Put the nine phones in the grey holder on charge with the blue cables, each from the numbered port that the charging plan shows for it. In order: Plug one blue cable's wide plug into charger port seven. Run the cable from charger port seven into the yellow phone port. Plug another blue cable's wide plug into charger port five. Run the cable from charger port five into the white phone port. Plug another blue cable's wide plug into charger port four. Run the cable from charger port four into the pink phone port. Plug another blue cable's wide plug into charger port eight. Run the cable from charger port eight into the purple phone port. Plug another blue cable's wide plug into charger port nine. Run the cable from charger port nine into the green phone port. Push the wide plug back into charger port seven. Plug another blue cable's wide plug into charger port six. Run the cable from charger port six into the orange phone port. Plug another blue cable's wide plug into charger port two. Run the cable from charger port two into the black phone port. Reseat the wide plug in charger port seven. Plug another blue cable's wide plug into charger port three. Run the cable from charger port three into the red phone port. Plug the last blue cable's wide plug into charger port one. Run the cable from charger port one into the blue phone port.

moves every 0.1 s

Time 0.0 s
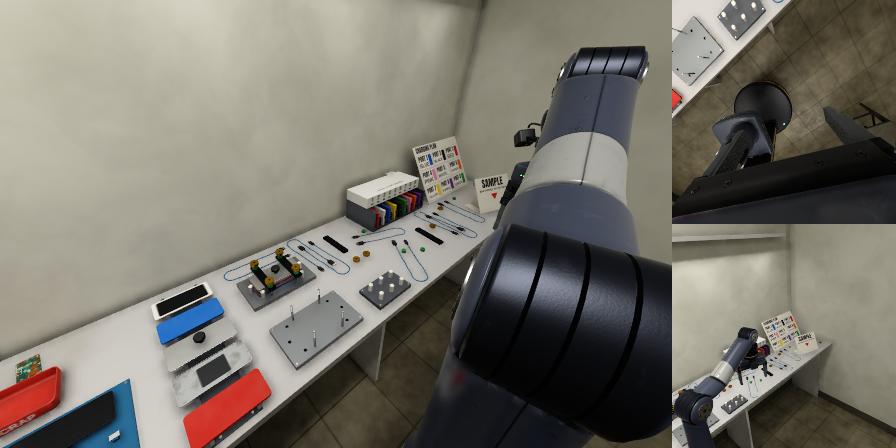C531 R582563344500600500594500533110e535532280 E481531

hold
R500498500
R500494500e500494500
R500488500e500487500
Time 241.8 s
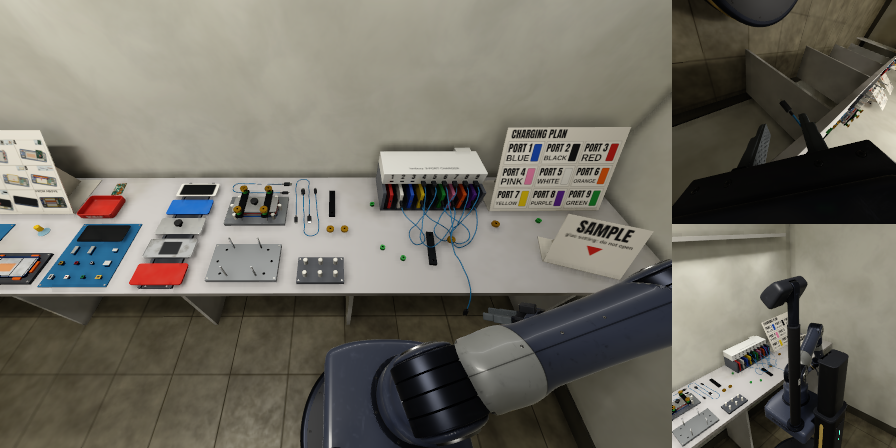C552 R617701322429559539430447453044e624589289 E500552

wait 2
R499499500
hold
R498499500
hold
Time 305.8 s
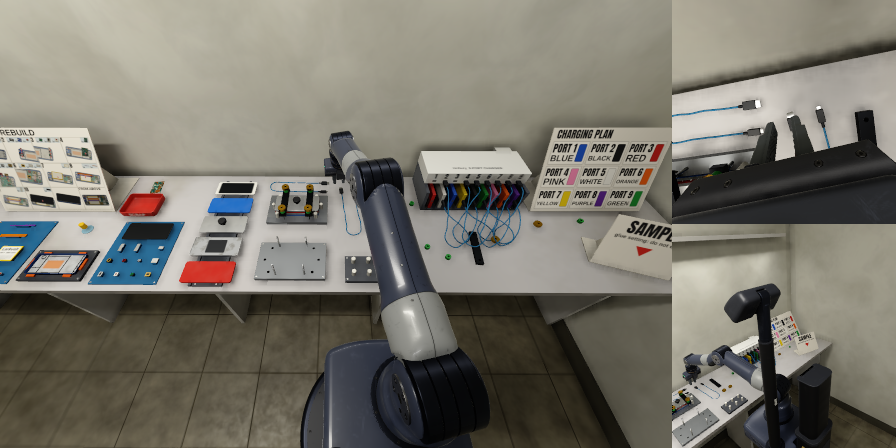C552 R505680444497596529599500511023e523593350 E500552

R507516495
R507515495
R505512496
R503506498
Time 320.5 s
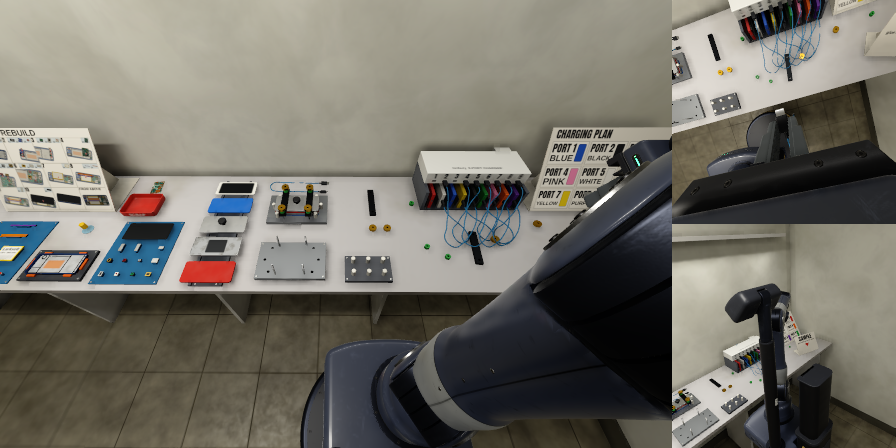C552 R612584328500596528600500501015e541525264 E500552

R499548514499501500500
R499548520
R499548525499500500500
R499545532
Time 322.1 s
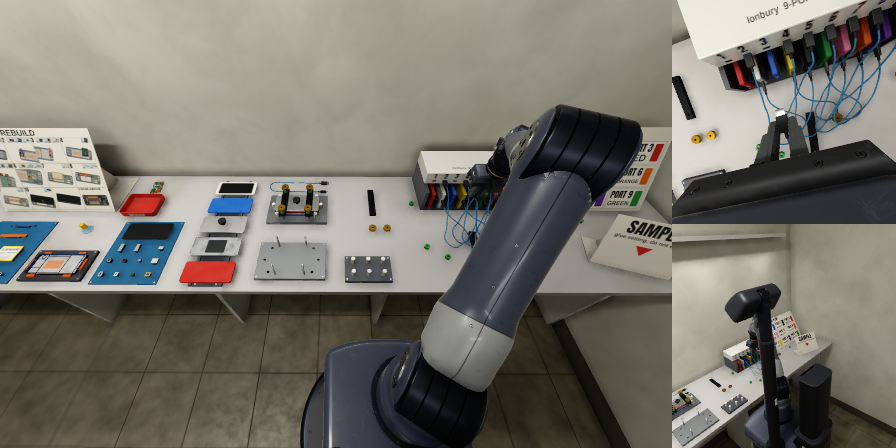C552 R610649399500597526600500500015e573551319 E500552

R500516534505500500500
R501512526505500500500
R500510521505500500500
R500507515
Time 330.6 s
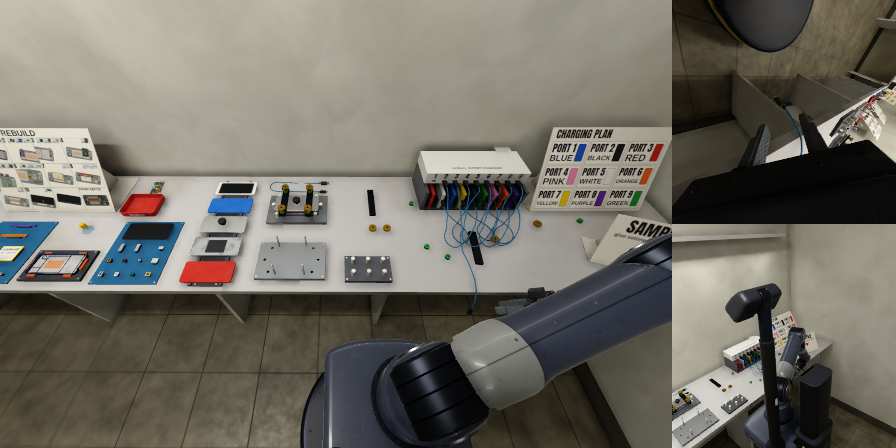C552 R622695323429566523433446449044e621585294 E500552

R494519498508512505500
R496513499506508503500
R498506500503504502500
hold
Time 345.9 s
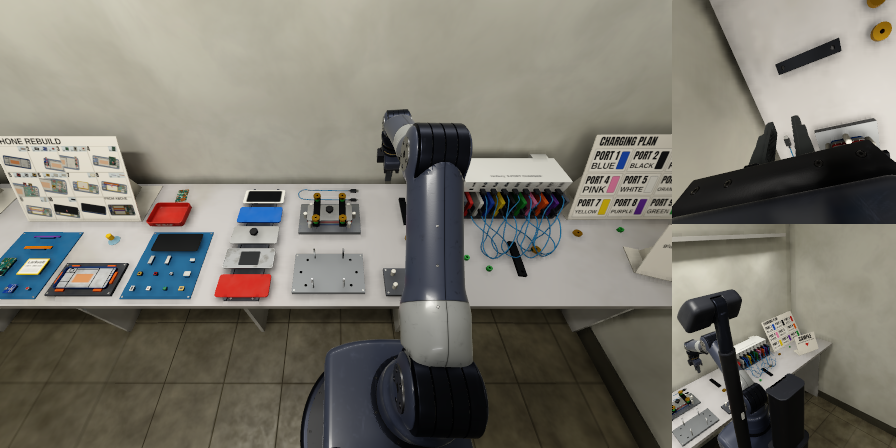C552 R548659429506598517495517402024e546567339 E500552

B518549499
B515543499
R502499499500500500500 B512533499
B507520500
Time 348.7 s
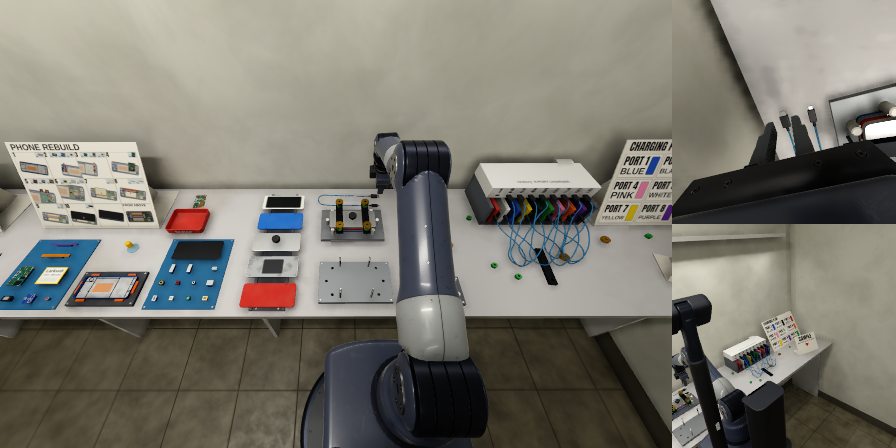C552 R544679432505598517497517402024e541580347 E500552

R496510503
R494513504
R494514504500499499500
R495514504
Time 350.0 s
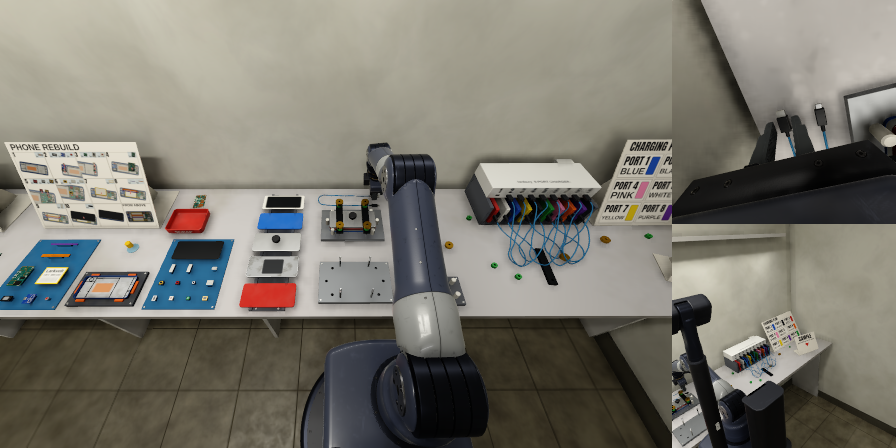C552 R540690435506598517498517401024e539590351 E500552

hold
R500502498
hold
R500502499499500500476
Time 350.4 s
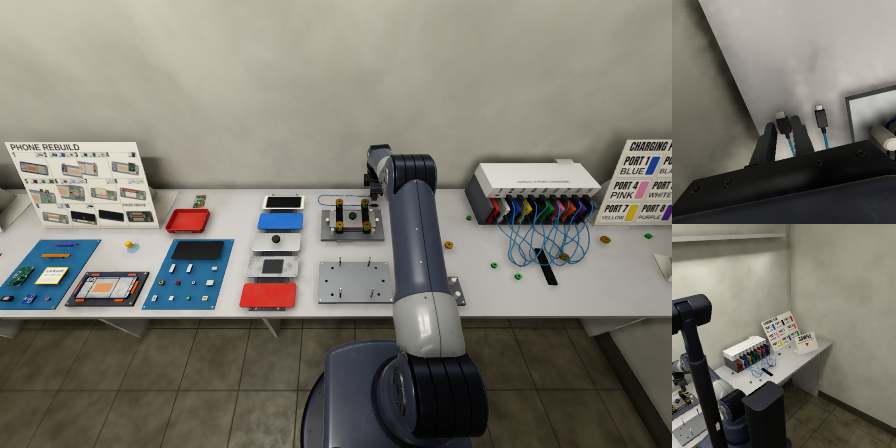C552 R540691435505598518498518402023e539590351 E500552

hold
hold
R500501499501500500500
hold
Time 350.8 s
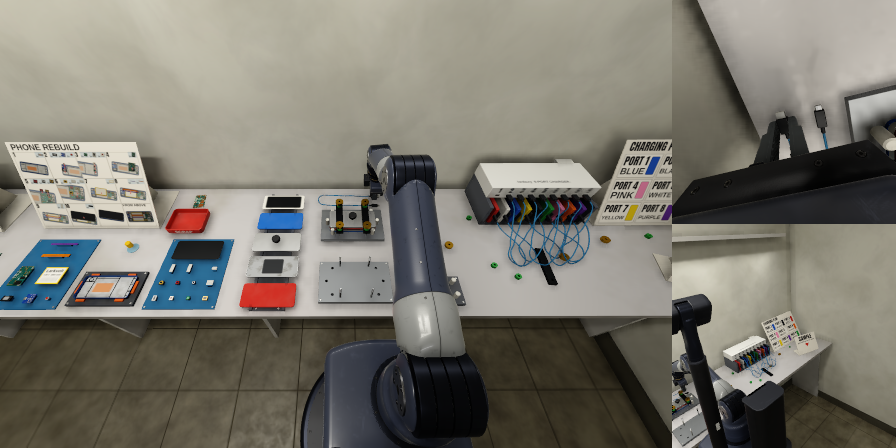C552 R540691435505598518498518402015e539591351 E500552

hold
hold
hold
R500499499
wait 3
R501499499500500500510
R501499499500500500509
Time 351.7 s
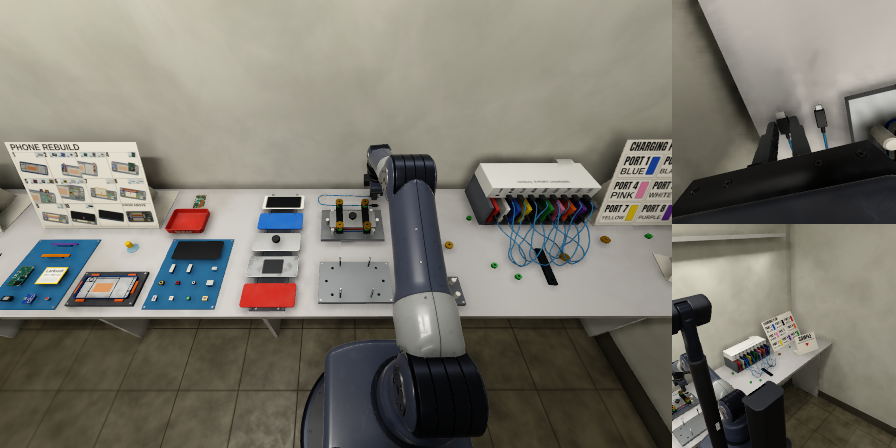C552 R540691435505598518498518402023e539590351 E500552

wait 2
R501499499
R502497498
R504492497
R505485496
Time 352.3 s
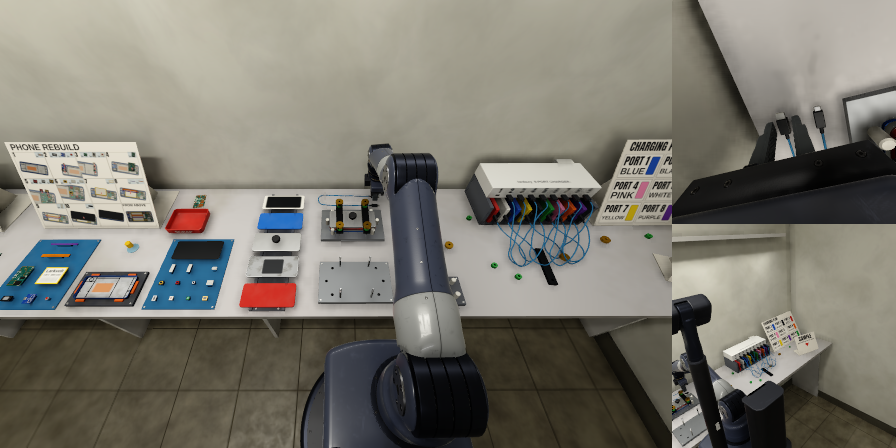C552 R541689434505598517498517402024e539589351 E500552

R507479495
R508478494
R507480494
R505486495
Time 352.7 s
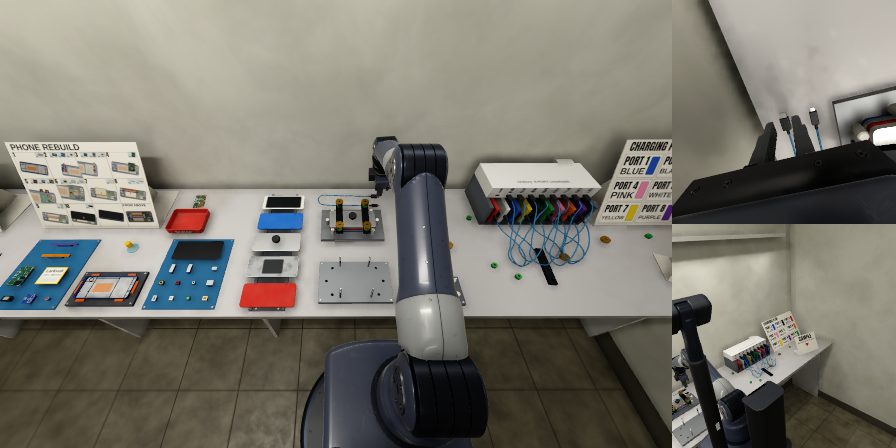C552 R544681432505598518498518402024e541581348 E500552

R503491497
hold
hold
hold
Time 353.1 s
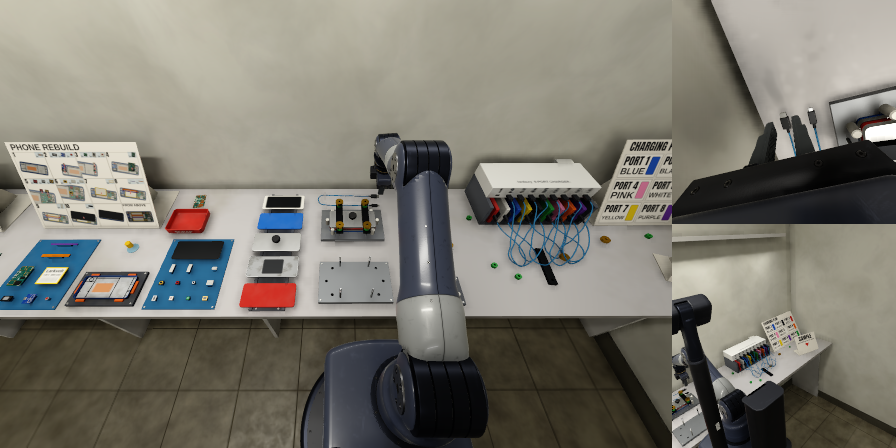C552 R544679432505598517498518402024e541580347 E500552

hold
R498503501499500500500
R495509503497500500500
R492516505496500500500
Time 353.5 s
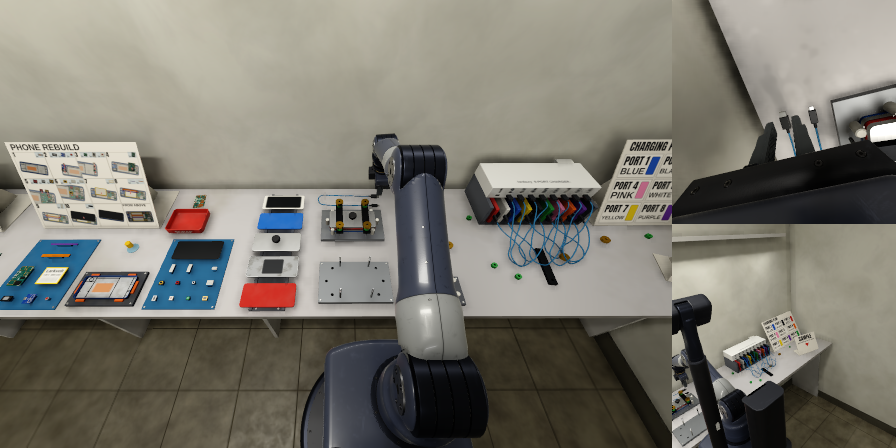C552 R543682433505599514498515401024e541583349 E500552

R491520506496500500500
R493520505497500500500
R496517503498500500500
R499511500
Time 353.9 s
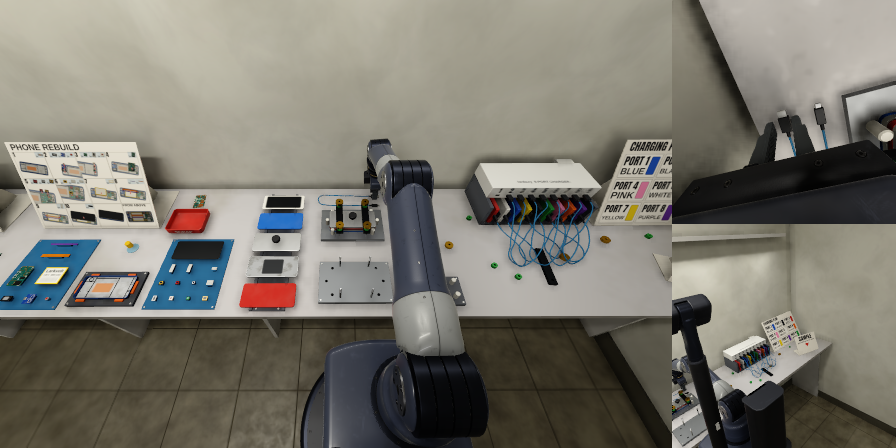C552 R540690435506599510498510401024e539595352 E500552

R500506499
hold
hold
R500500499500500500476
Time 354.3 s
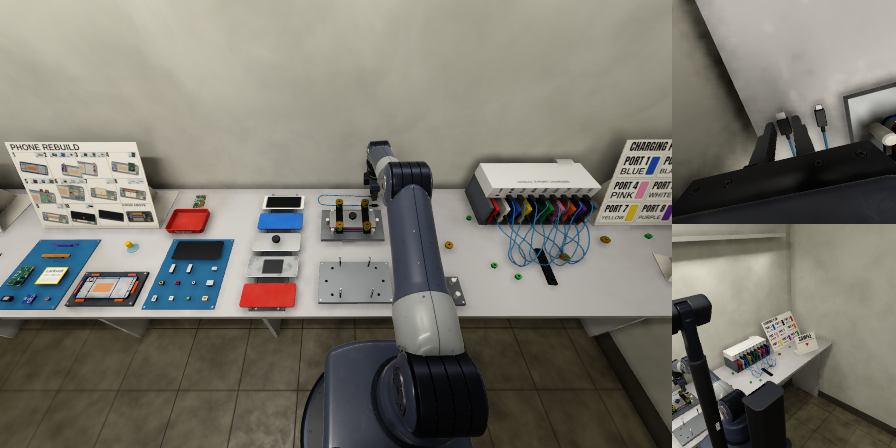C552 R540691435505599510498510401023e539596353 E500552

hold
hold
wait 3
R501498499
R501495499501500500500
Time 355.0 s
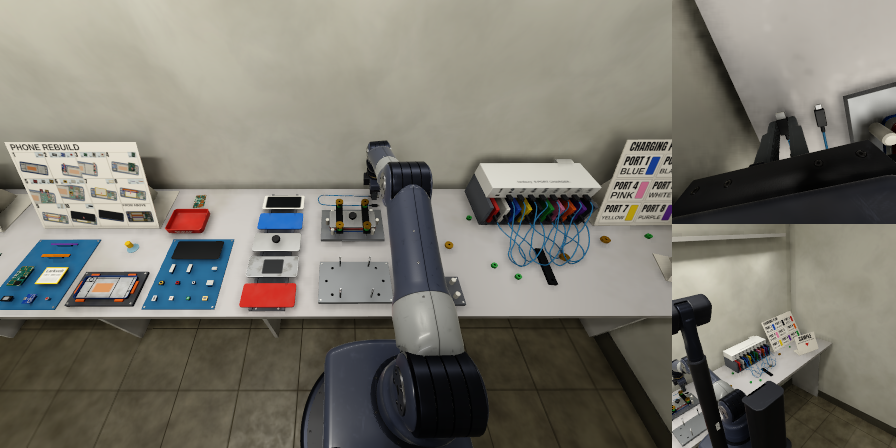C552 R540691435506599510498510401015e539596353 E500552

R500491499501499500500
R499488498501498499500
R499484497501497499500
R498479496501496498500
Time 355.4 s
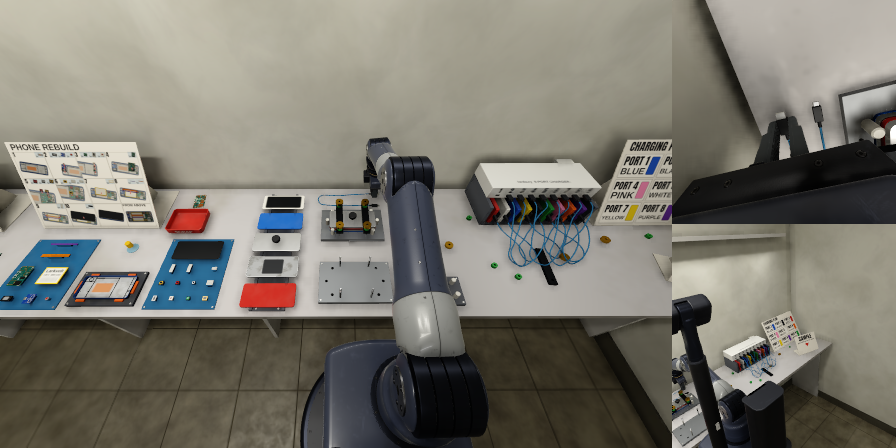C552 R540686434506599512501512401015e539591351 E500552

R497473496501495498500
R497468495500493497500
R496463495500491497500
R495458496500489496500
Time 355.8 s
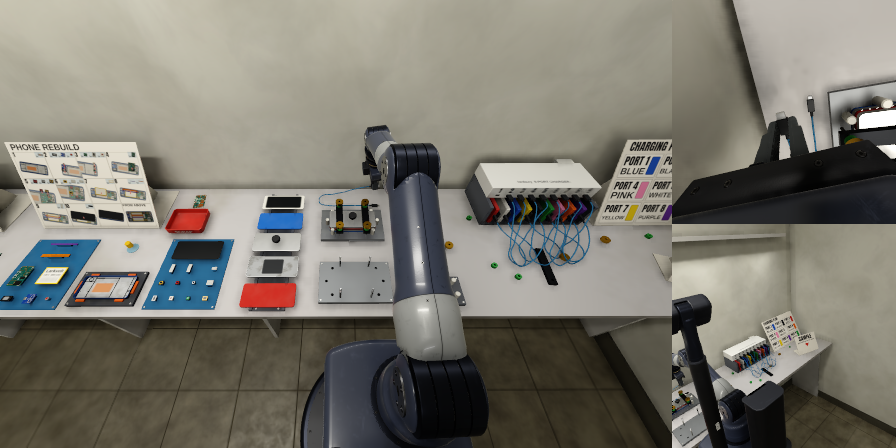C552 R538673433509599514512512402015e537580347 E500552

R496452496500488495500
R496448496500486494500
R496445497500484493500
R497443498499483492500
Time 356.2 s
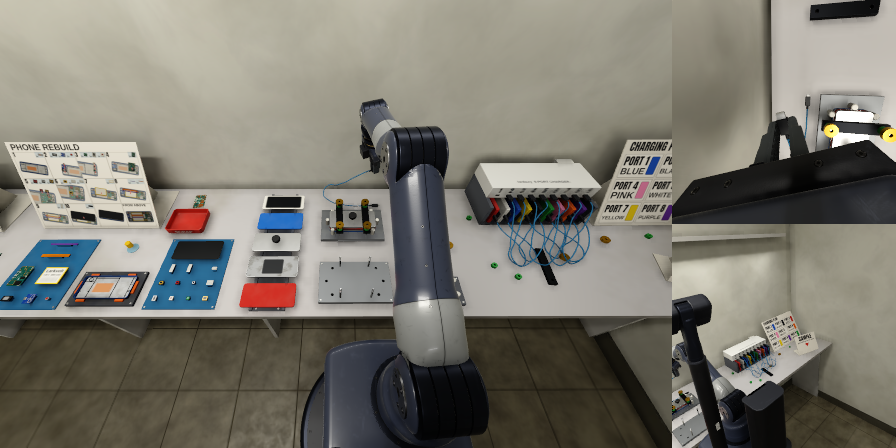C552 R536650432514598517535511407015e535569341 E500552

R500442498500483491500
R502441499501482491500
R505441500502481491500
R508441501503481491500
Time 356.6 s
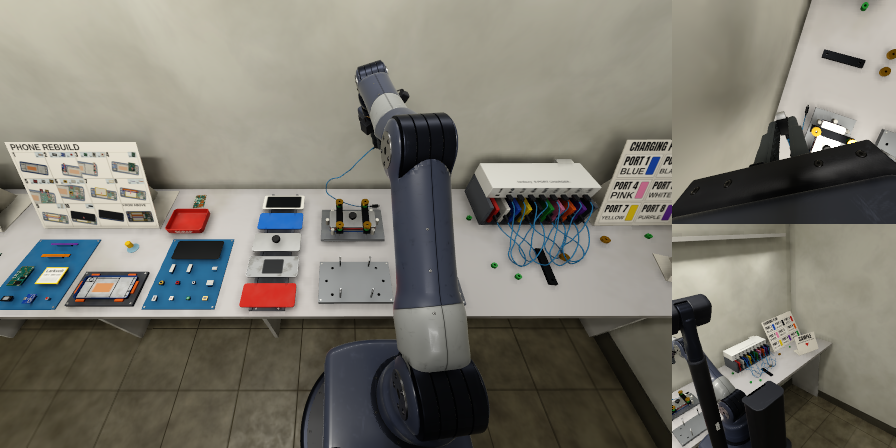C552 R536628432521595522557506418015e533559335 E500552

R511441501504481491500
R515443501505481491500
R519442500506481492500
R522443499507481493500
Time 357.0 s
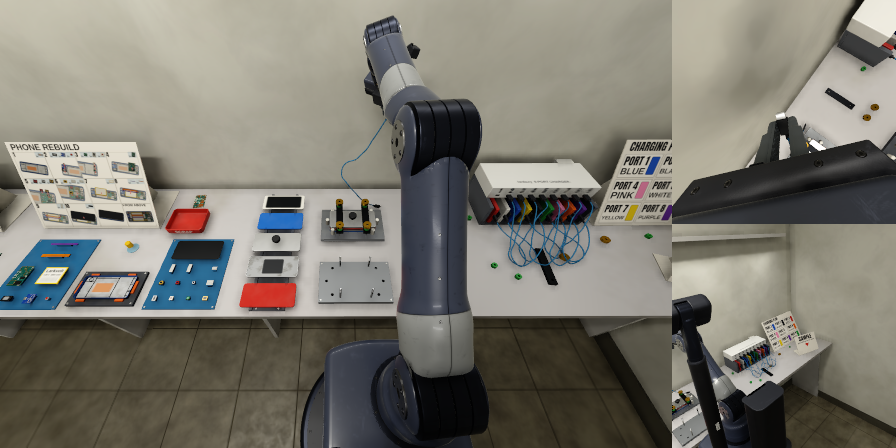C552 R543600433525589537581501441015e536551327 E500552

R524445497508481494500
R526448494508482495500
R527452489507483496500
R528456485506483497500
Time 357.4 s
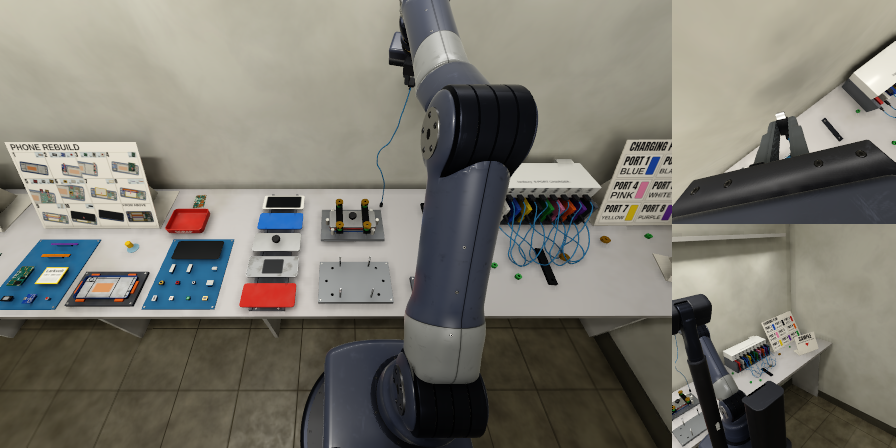C552 R553577431519583553594500466015e542541316 E500552

R527461483506485498500
R525466482505487499500
R522472481504488500500
R520476481503489500500
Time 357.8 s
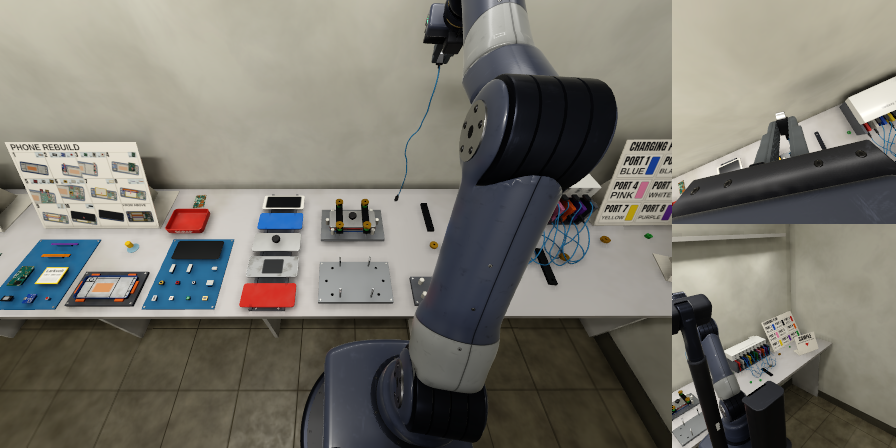C552 R564562424508578562599500487015e547535305 E500552

R518481482502491500500
R515486483501493500500
R512490483501495500500
R509494484500497500500
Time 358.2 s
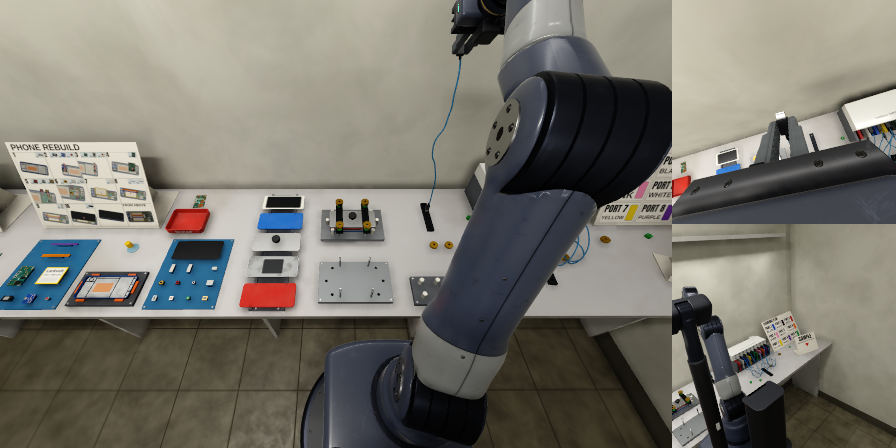C552 R570556417501576565600500498015e550533299 E500552

R506496487500498500500
R504499490499499500500
R502499494
hold
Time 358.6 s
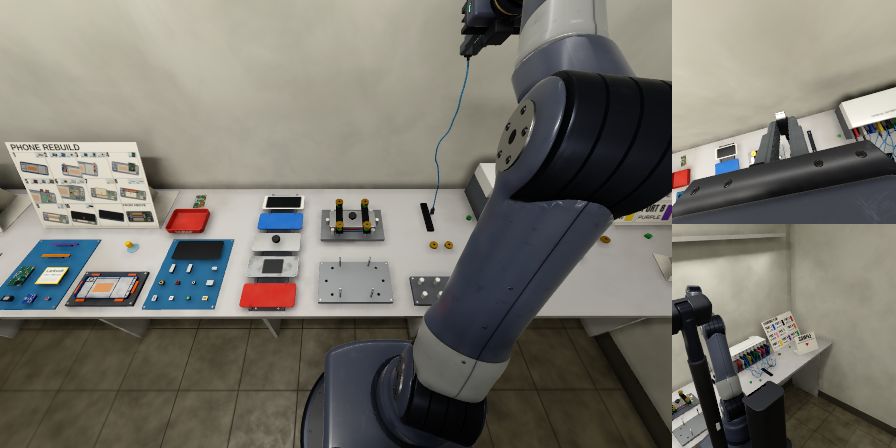C552 R573554412499577564600500500015e550531296 E500552

hold
hold
R500500499
hold
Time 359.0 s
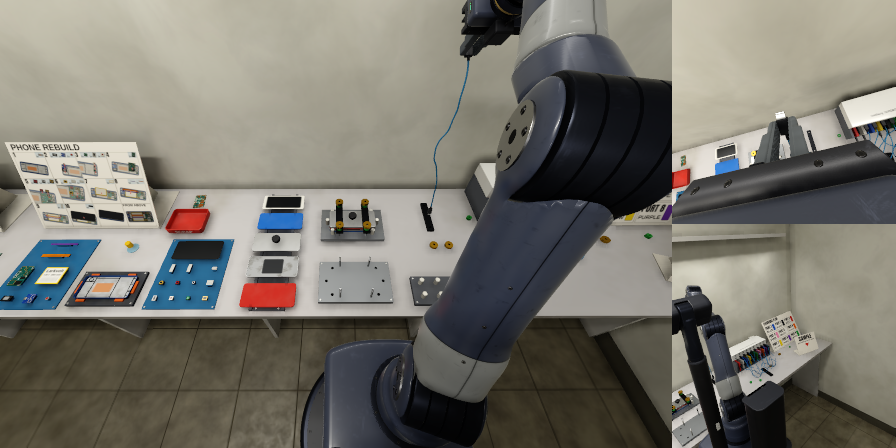C552 R573555412500577564600500500015e550531296 E500552

hold
hold
hold
hold
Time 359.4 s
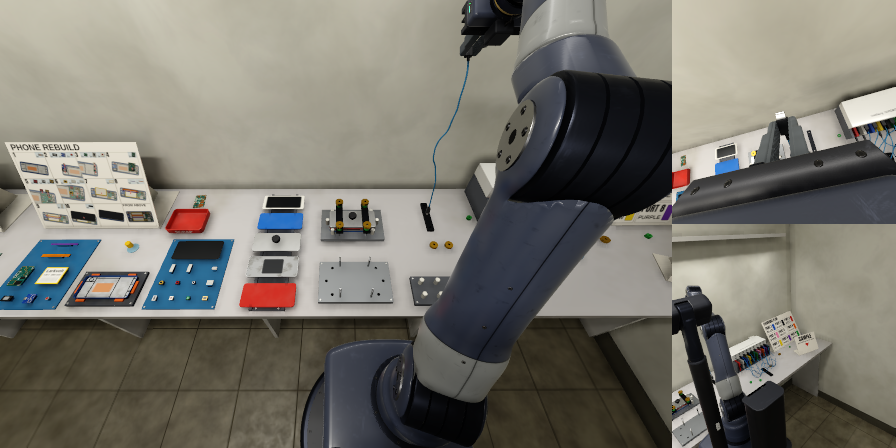C552 R573555412500577564600500500015e550531296 E500552

hold
hold
hold
hold
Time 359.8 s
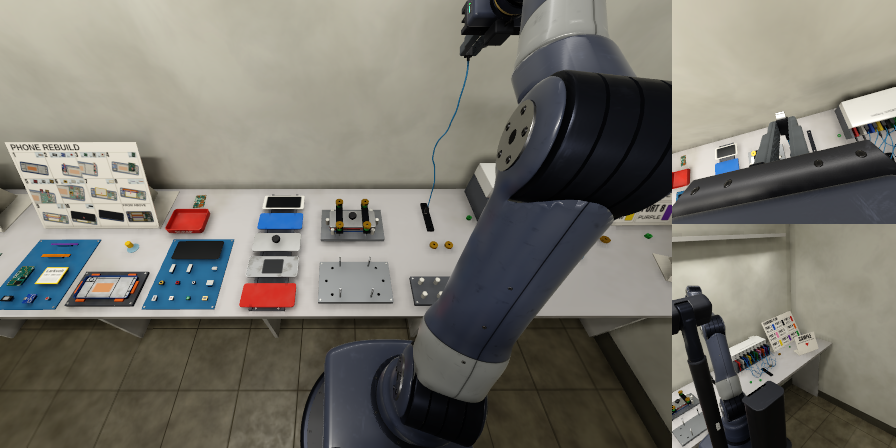C552 R573555412500577564600500500015e550531296 E500552

B498494500
B494483500
B490470500
R504499498501499500500 B486459500
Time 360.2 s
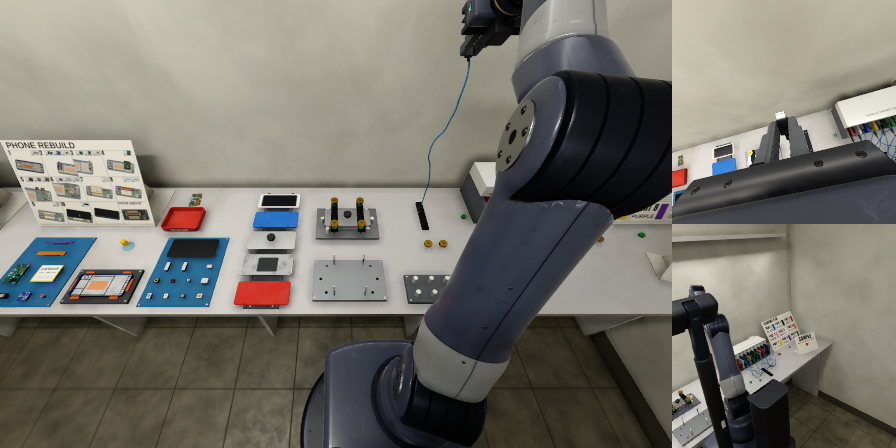C552 R573555412500577564600500500015e553531295 E500552

B483451500
R501499498500500500500 B480445500
B480443500
B480442500
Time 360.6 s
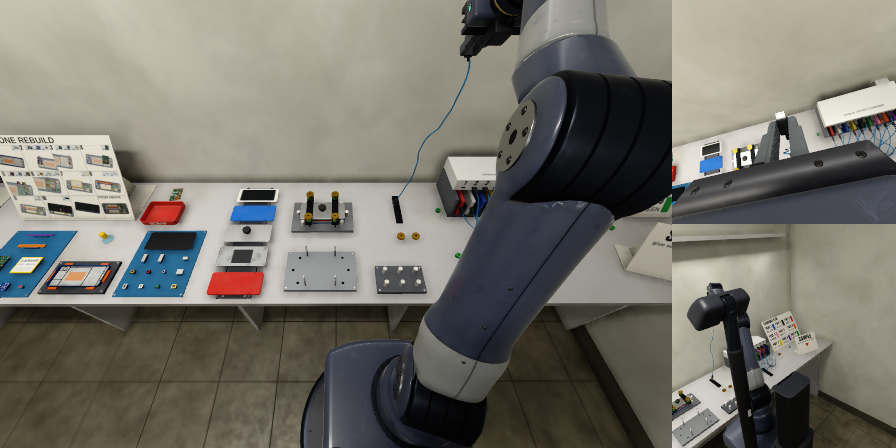C552 R573554412500576565600500501015e551531296 E500552

B481446500
B484452500
B487462500
B491474500
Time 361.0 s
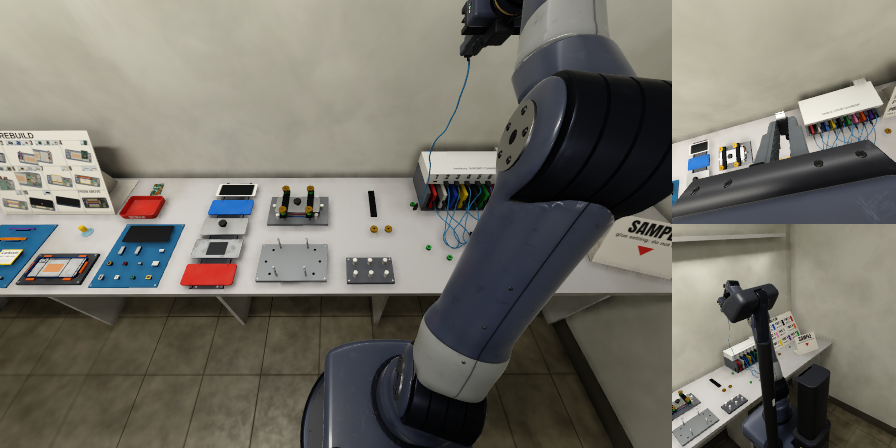C552 R573555412499576565600500501015e549531296 E500552

B495487500
hold
hold
hold
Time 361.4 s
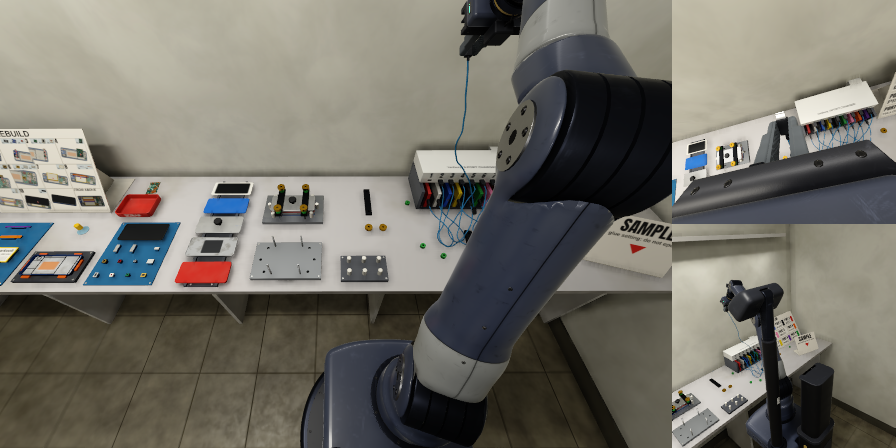C552 R573555412499576565600500501015e550531296 E500552

hold
hold
hold
hold
